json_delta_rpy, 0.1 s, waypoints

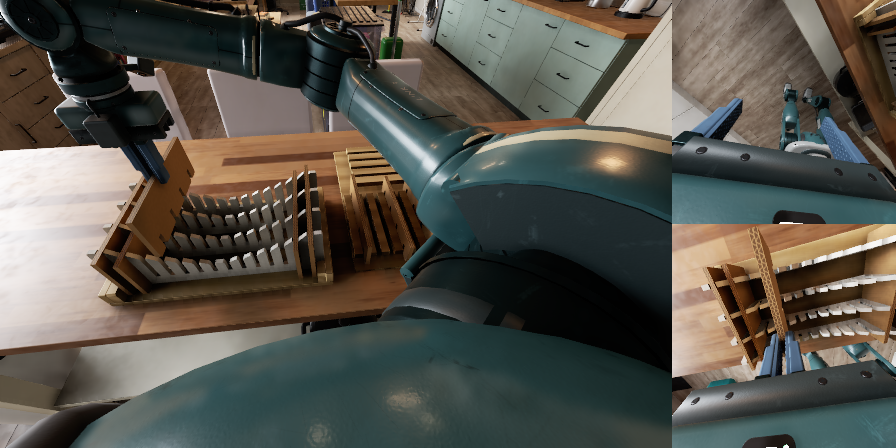R 530 -98 199, -1 0 -100, -63 -78 1, 7. L 318 243 295, 0 0 -100, 0 -100 0, 110. Base. Head -46 49. Camera 84 -56 467, 46 -47 -75, -72 -70 0

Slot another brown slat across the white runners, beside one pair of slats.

{"right": {"position": {"x": 9.4, "y": 17.5, "z": 1.2}, "rotation": {"roll": 0.3, "pitch": -0.5, "yaw": -0.5}, "grip": 0.00}, "left": {"position": {"x": -0.1, "y": 0.0, "z": 0.0}, "rotation": {"roll": 0.2, "pitch": 0.0, "yaw": 0.1}}, "base": {"forward": 0.2, "left": 0.0, "turn_left": -0.1}}
